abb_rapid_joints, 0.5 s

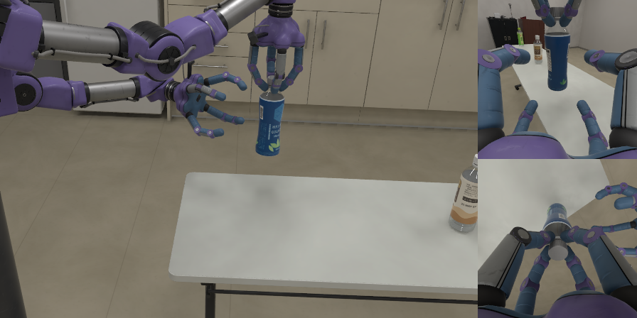R joints 64 -12 44 51 -144 4, 754 -121 316, -4 -2 -100, 47 88 -4, 21, tips 0 -19 179, 21 0 179, 0 22 179, -20 0 179. L joints 22 -1 62 115 -80 64, 702 -3 211, 37 -93 0, -62 -24 74, 124, tips 0 72 179, 72 0 179, 0 -72 179, -72 0 179. Camera -117 -1163 883, 51 69 -51, 82 -58 4
T_ROB_R: MoveAbsJ [64.3,-12.1,43.6,50.8,-144.3,3.9], vmax, fine, tool0;
T_ROB_R: g_MoveTo 21.1;
T_ROB_R: Set_thumb [0.0,-19.1,178.6];
T_ROB_R: Set_index [20.7,0.2,178.9];
T_ROB_R: Set_middle [-0.1,21.7,179.0];
T_ROB_R: Set_ring [-20.4,0.1,178.5];
T_ROB_L: MoveAbsJ [22.2,-1.3,61.7,114.5,-80.5,64.4], vmax, fine, tool0;
T_ROB_L: g_MoveTo 123.7;
T_ROB_L: Set_thumb [0.0,71.7,179.1];
T_ROB_L: Set_index [71.7,0.0,178.6];
T_ROB_L: Set_middle [0.0,-71.7,178.6];
T_ROB_L: Set_ring [-71.7,0.0,178.6];

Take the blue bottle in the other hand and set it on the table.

T_ROB_R: MoveAbsJ [64.2,-12.0,43.8,50.9,-144.4,3.9], vmax, fine, tool0;
T_ROB_R: g_MoveTo 6.7;
T_ROB_R: Set_thumb [0.0,-5.6,170.9];
T_ROB_R: Set_index [0.3,0.0,167.3];
T_ROB_R: Set_middle [0.9,-0.3,167.0];
T_ROB_R: Set_ring [-0.4,1.0,167.5];
T_ROB_L: MoveAbsJ [27.3,-6.2,53.2,111.6,-77.1,59.5], vmax, fine, tool0;
T_ROB_L: g_MoveTo 124.1;
T_ROB_L: Set_thumb [0.0,71.3,179.2];
T_ROB_L: Set_index [72.0,0.0,178.7];
T_ROB_L: Set_middle [0.0,-72.0,178.7];
T_ROB_L: Set_ring [-72.0,0.0,178.7];
